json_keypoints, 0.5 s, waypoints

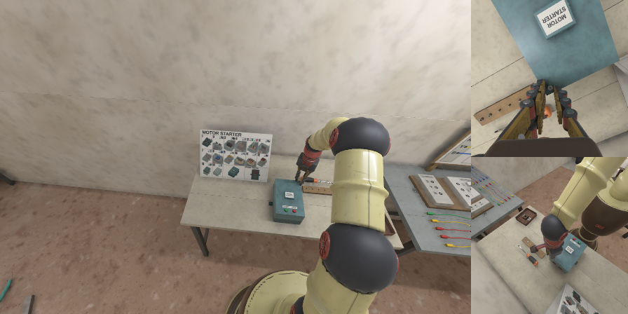R 623 -206 122, 0 0 -100, 59 81 0, 15. Base. Camera 57 184 972, 66 -4 -75, -6 -100 0
{"arm": {"points": [623.6, -206.1, 242.4, 612.8, -220.4, 122.4, 633.6, -191.7, 122.4]}, "base": [0.0, 0.0, 0.000]}

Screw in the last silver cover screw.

{"arm": {"points": [623.9, -206.5, 240.8, 615.0, -217.4, 120.8, 631.2, -195.4, 120.8]}, "base": [0.0, 0.7, 0.000]}
